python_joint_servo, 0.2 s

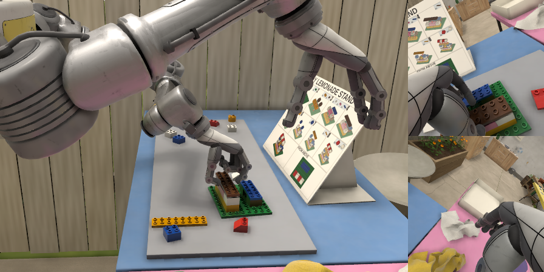R joints 62 73 -31 82 -107 82 -161, 690 -400 351, 0 0 -100, 100 0 0, 104, tips 9 -10 133, 25 112 135, 7 113 135, -11 113 131. L joints 64 28 -82 112 24 -89 112, 597 -48 70, 7 -16 -99, -99 -16 -4, 22, tips 15 -24 122, 17 -77 124, 7 -48 77, -11 -45 68. Torso joints 696. Base. Camera 447 -998 538, 9 94 -34, 100 -8 2
right.servo_j([1.082, 1.268, -0.533, 1.437, -1.872, 1.424, -2.811])
right.gripper.move(0.104)
right.move_thumb(0.009, -0.010, 0.133)
right.move_index(0.025, 0.112, 0.135)
right.move_middle(0.007, 0.113, 0.135)
right.move_ring(-0.011, 0.113, 0.131)
left.servo_j([1.112, 0.484, -1.439, 1.957, 0.418, -1.551, 1.958])
left.gripper.move(0.022)
left.move_thumb(0.015, -0.024, 0.122)
left.move_index(0.017, -0.077, 0.124)
left.move_middle(0.007, -0.048, 0.077)
left.move_ring(-0.011, -0.045, 0.068)
torso.move(0.696)
base.move(0.000, 0.000, 0.000)

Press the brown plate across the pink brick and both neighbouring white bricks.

left.servo_j([1.132, 0.483, -1.429, 1.963, 0.455, -1.585, 1.938])
left.gripper.move(0.016)
left.move_thumb(0.016, -0.029, 0.122)
left.move_index(0.018, -0.071, 0.124)
left.move_middle(0.007, -0.047, 0.081)
left.move_ring(-0.011, -0.043, 0.071)
